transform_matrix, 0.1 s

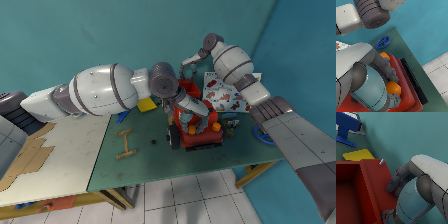R 925 -256 1072, 0 0 -100, 69 72 0, 43, tips 21 27 153, 34 89 155, 9 90 155. L 507 -163 1043, 0 -1 -100, -2 100 -1, 22, tips 21 -35 153, 34 -77 154, 9 -78 154. Base. Head -9 41. Camera 213 -12 1413, 74 -11 -66, -15 -99 0
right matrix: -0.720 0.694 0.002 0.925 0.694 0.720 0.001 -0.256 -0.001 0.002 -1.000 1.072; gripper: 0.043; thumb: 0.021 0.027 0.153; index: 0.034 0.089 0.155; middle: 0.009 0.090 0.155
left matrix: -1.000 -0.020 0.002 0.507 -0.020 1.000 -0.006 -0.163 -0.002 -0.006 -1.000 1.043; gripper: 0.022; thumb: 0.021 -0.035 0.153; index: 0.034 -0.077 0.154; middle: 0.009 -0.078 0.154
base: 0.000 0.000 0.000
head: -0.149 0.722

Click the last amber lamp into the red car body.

right matrix: -0.719 0.695 0.002 0.926 0.695 0.719 0.004 -0.257 0.002 0.004 -1.000 1.063; gripper: 0.044; thumb: 0.022 0.027 0.154
left matrix: -1.000 -0.019 -0.001 0.507 -0.019 1.000 -0.002 -0.163 0.001 -0.002 -1.000 1.032; gripper: 0.007; thumb: 0.026 -0.068 0.141; index: 0.031 -0.061 0.148; middle: 0.008 -0.062 0.147
head: -0.152 0.720
